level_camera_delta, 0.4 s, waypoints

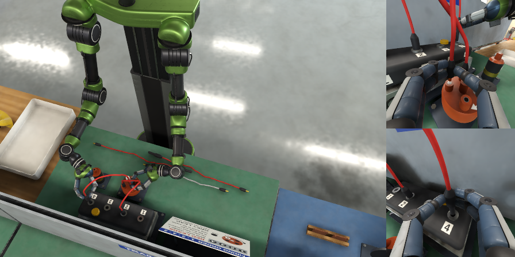R -518 1627 615, 17 38 -91, -98 1 -18, 15, tips 0 -17 145, 12 15 146, -12 14 146. L -311 1703 702, -85 12 -52, -52 2 85, 9, tips 0 14 145, 12 -12 146, -12 -12 146. Base. Camera 1852, 0 85 52, 100 0 0

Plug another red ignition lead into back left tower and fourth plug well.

R500513500501500500485t500517494i500482492m500486494 L500510500500500500491t500482493i500516493m500515494 B500500500
